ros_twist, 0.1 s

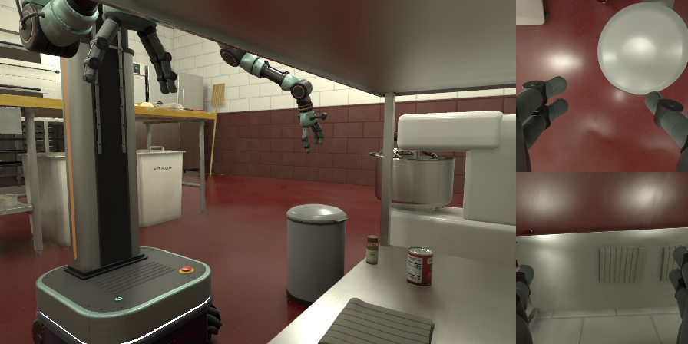R 430 -237 776, 1 0 -100, 0 100 0, 126, tips 0 -75 146, 12 74 147, -12 74 147. L 309 686 649, 7 35 -93, -3 -93 -36, 74, tips 0 50 146, 12 -41 147, -12 -41 147. Camera 943 -580 676, -59 80 -10, 81 59 0

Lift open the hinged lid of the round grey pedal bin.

right_twist: {linear: {x: -0.009, y: 0.000, z: -0.007}, angular: {x: 0.00, y: 0.00, z: 0.00}}
right_gripper: {position: 0.126}
right_thumb: {thumb_x: 0.000, thumb_y: 0.000, thumb_z: 0.000}
right_index: {index_x: 0.000, index_y: 0.000, index_z: 0.000}
right_middle: {middle_x: 0.000, middle_y: 0.000, middle_z: 0.000}
left_twist: {linear: {x: 0.087, y: -0.037, z: -0.032}, angular: {x: 0.46, y: -0.13, z: -0.02}}
left_gripper: {position: 0.062}
left_thumb: {thumb_x: 0.000, thumb_y: -0.024, thumb_z: 0.000}
left_index: {index_x: 0.000, index_y: 0.031, index_z: 0.000}
left_middle: {middle_x: 0.000, middle_y: 0.031, middle_z: 0.000}
